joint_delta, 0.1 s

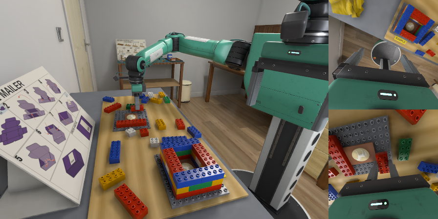R joints 112 73 -123 107 -88 77 -130, 520 -459 51, 0 -1 -100, -32 -95 1, 30. L joints 108 40 -83 118 -69 100 -99, 455 133 259, 0 0 -100, 0 -100 0, 110. Torso joints 520. Base. Camera 799 264 389, -47 -77 -42, -86 51 3

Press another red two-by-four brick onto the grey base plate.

R493498499499497492502490 B500500500
